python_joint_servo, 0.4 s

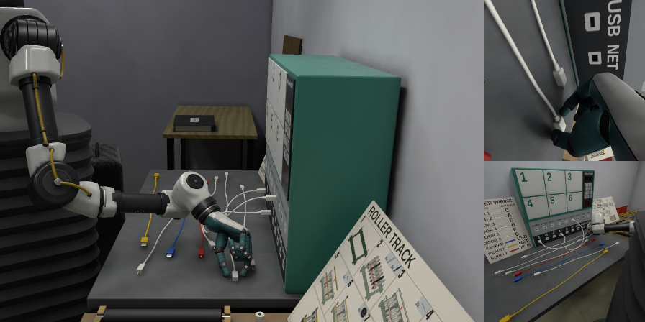R joints -8 27 86 -27 -64 30, 341 -548 833, -29 -59 -75, 89 -45 1, 10, tips 14 29 125, 15 66 125, 6 44 74, -10 40 66, -21 39 60. Torso joints 432. Base. Camera -155 -1389 1386, 50 82 -28, 86 -51 2
arm.servo_j([-0.134, 0.477, 1.493, -0.473, -1.109, 0.520])
arm.gripper.move(0.010)
arm.move_thumb(0.014, 0.029, 0.125)
arm.move_index(0.015, 0.066, 0.125)
arm.move_middle(0.006, 0.044, 0.074)
arm.move_ring(-0.010, 0.040, 0.066)
arm.move_little(-0.021, 0.039, 0.060)
torso.move(0.432)
base.move(0.000, 0.000, 0.000)

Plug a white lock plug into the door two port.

arm.servo_j([-0.134, 0.476, 1.492, -0.470, -1.108, 0.521])
arm.gripper.move(0.001)
arm.move_thumb(0.015, 0.037, 0.125)
arm.move_index(0.016, 0.060, 0.125)
arm.move_little(-0.021, 0.039, 0.059)
